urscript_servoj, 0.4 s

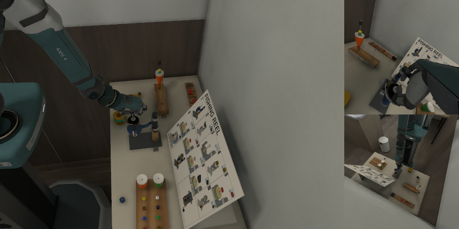R joints -16 22 142 -22 16, 453 137 188, -2 17 -99, 100 6 -1, 10, tips 18 29 107, 18 63 108, 7 44 64. Torso joints 737. Base. Camera 529 -512 973, 7 63 -77, 100 -7 4
servoj([-0.2788, 0.3805, 2.4812, -0.3793, 0.2807])
rq_move(229)
set_thumb([0.018, 0.029, 0.107])
set_index([0.018, 0.063, 0.108])
set_middle([0.007, 0.044, 0.064])
set_torso([0.737])
set_base([0.000, 0.000, 0.0000])

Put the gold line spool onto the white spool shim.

servoj([-0.3620, 0.3210, 2.5075, -0.3472, 0.2838])
rq_move(208)
set_thumb([0.017, 0.023, 0.107])
set_index([0.017, 0.070, 0.108])
set_middle([0.007, 0.043, 0.073])
set_base([0.000, 0.000, -0.0006])
